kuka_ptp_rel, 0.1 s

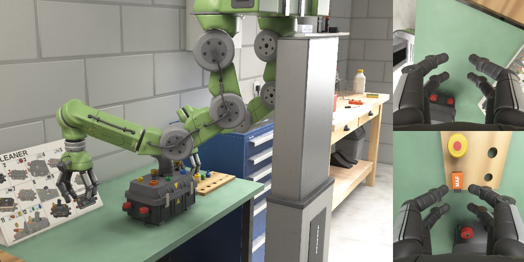R joints 7 -8 48 52 144 111 -44, 495 -247 862, 0 0 -100, -100 -1 0, 31, tips 18 -23 147, 18 24 146, -18 23 146, -18 -24 146. L joints 32 -14 58 67 124 143 -70, 422 409 978, 0 0 -100, 95 31 0, 32, tips 18 24 146, 18 -24 147, -18 -24 147, -18 24 147. Torso joints 832. Base. Camera -584 1255 1480, 55 -80 -23, -82 -57 1

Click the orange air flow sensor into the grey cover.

R: PTP_REL {A1 -0.01, A2 1.31, A3 -2.11, A4 -0.87, A5 1.12, A6 -2.32, A7 1.65}
R: GRIP(31.3)
L: GRIP(32.2)
